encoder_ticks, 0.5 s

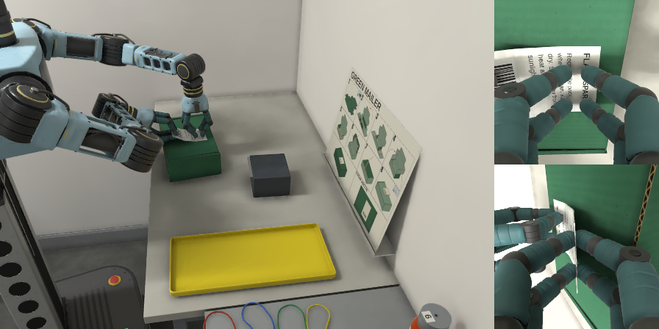R joints 54 -1 -98 98 -3 -107 -78, 434 74 886, 84 -12 -53, -53 8 -85, 0, tips 18 -6 130, 19 4 130, -19 5 130, -19 -6 130. L joints 67 20 -75 81 66 -92 -131, 514 61 879, 3 0 -100, 99 -15 3, 7, tips 18 11 131, 19 -12 131, -19 -12 131, -19 11 131. Torso joints 704. Base. Camera 188 -1117 1615, 32 75 -59, 92 -40 -1
2658,2032,933,3158,2014,836,1161,0,18,-6,130,19,4,130,-19,5,130,-19,-6,130,2815,2272,1194,2964,2804,1001,555,7,18,11,131,19,-12,131,-19,-12,131,-19,11,131,704,0,0,2048

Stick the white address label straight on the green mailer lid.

2659,2032,934,3156,2015,839,1160,0,18,6,123,19,-17,118,-19,-18,116,-19,16,118,2803,2269,1188,2951,2795,1018,548,7,18,11,131,19,-13,131,-19,-12,131,-19,11,131,704,0,0,2048
